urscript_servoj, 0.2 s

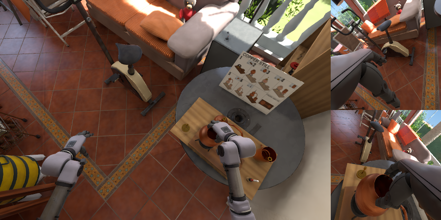R joints -20 8 120 14 -63 -10, 361 -275 1002, 0 0 -100, 97 23 0, 66, tips 15 8 125, 24 88 126, 5 89 125, -14 82 122, -35 82 109. L joints -30 35 113 19 -44 18, 339 411 985, 0 0 -100, -100 0 0, 96, tips 15 12 123, 26 -105 124, 5 -106 125, -16 -106 122, -40 -102 103. Torso joints 690. Base. Camera 216 -3 1777, 36 -2 -93, -5 -100 0
servoj([-0.3572, 0.1345, 2.0999, 0.2377, -1.1003, -0.1814]) # right
rq_move(80) # right
set_thumb([0.015, 0.008, 0.125]) # right
set_index([0.024, 0.088, 0.126]) # right
set_middle([0.005, 0.089, 0.125]) # right
set_ring([-0.014, 0.082, 0.122]) # right
set_little([-0.035, 0.082, 0.109]) # right
servoj([-0.5220, 0.6053, 1.9659, 0.3326, -0.7606, 0.3224]) # left
rq_move(0) # left
set_thumb([0.015, 0.012, 0.123]) # left
set_index([0.026, -0.105, 0.124]) # left
set_middle([0.005, -0.106, 0.125]) # left
set_ring([-0.016, -0.106, 0.122]) # left
set_little([-0.040, -0.102, 0.103]) # left
set_torso([0.690])
set_base([0.000, 0.000, 0.0000])

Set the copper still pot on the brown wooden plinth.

servoj([-0.4021, 0.1640, 2.0951, 0.2809, -1.0488, -0.2070]) # right
rq_move(121) # right
set_thumb([0.018, 0.042, 0.119]) # right
set_index([0.022, 0.069, 0.124]) # right
set_middle([0.005, 0.075, 0.123]) # right
set_ring([-0.014, 0.079, 0.121]) # right
servoj([-0.5194, 0.6036, 1.9645, 0.3302, -0.7610, 0.3212]) # left
